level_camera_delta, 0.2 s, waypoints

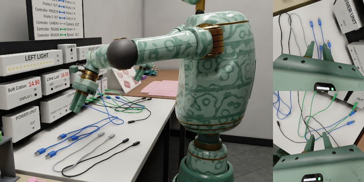R 4 267 1530, -48 85 -21, -41 -1 91, 28. L -234 288 977, -38 87 -31, -63 0 78, 28. Base. Camera 425, 0 22 98, 100 0 0

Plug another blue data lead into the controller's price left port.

R501501501500500499500 L455545536500466501500 B500500500
